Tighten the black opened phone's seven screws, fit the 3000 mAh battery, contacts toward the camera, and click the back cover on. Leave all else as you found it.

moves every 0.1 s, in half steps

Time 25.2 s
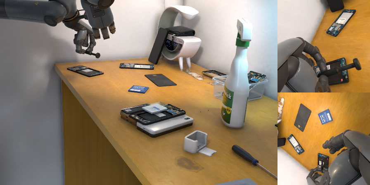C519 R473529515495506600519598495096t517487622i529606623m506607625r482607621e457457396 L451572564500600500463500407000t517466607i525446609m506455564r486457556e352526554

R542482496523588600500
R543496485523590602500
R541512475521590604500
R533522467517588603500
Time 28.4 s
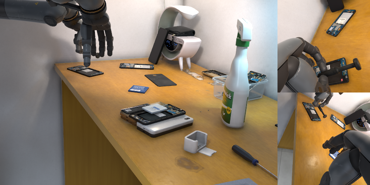C519 R468556484500600500512500599096t517487622i529606623m506607625r482607621e449458387 L451572564500600500463500407000t517466607i525446609m506455564r486457556e352526554

hold
hold
hold
hold
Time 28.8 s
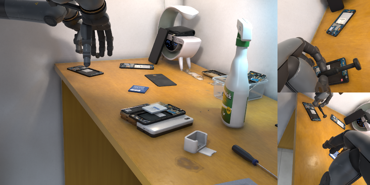C519 R468556484500600500512500599096t517487622i529606623m506607625r482607621e449458387 L451572564500600500463500407000t517466607i525446609m506455564r486457556e352526554

hold
hold
hold
hold
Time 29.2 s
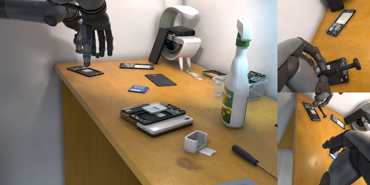C519 R468556484500600500512500599096t517487622i529606623m506607625r482607621e449458387 L451572564500600500463500407000t517466607i525446609m506455564r486457556e352526554

hold
hold
hold
hold
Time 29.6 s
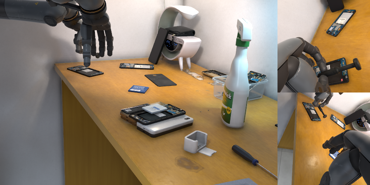C519 R468556484500600500512500599096t517487622i529606623m506607625r482607621e449458387 L451572564500600500463500407000t517466607i525446609m506455564r486457556e352526554

hold
hold
hold
hold
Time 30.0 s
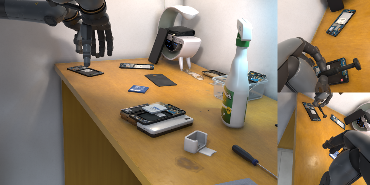C519 R468556484500600500512500599096t517487622i529606623m506607625r482607621e449458387 L451572564500600500463500407000t517466607i525446609m506455564r486457556e352526554

hold
Rr500499500
Rr502482501
Rr504452490
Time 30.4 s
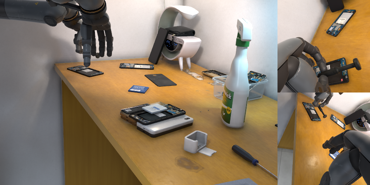C519 R468556484500600500512500599096t517487622i529606623m506607625r483595622e449458387 L451572564500600500463500407000t517466607i525446609m506455564r486457556e352526554

Rr505438462
Rr503457451
Rr501483462
Rr500497480
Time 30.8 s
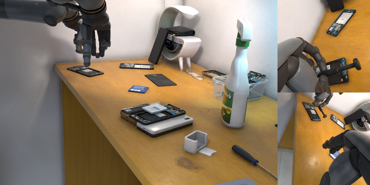C519 R468556484500600500512500599096t517487622i529606623m506607625r487541573e449458387 L451572564500600500463500407000t517466607i525446609m506455564r486457556e352526554

Rr500500492
Rr500500496
Rr500500498
hold
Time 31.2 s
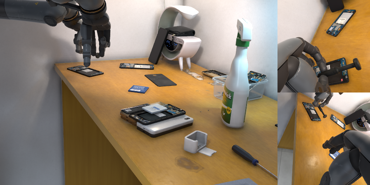C519 R468556484500600500512500599096t517487622i529606623m506607625r487540567e449458387 L451572564500600500463500407000t517466607i525446609m506455564r486457556e352526554

hold
hold
hold
R512494509514520503500t500501500i500499500m500499500e472546473 L515500479489506495500e503498503
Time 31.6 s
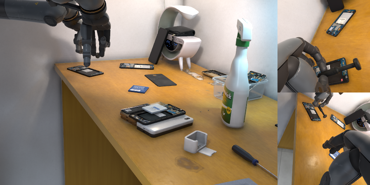C519 R468555484500600501513499599096t517487622i529606624m506607625r487540567e449458387 L451572564500600500462500407000t517466607i525446609m506455564r486457556e352526554

R526490519527540508500t500506502i500496501m500493500 L531502458478514491500e507492512
R533490516530550511500i499493501m500495500 L537500447472516487500e508488516
R533488518532550514500t500510501i499492501m500494500 L539500448472516487500e509484521
R530488520531548518500t500510500m500491500 L537504449473516485500e507490512
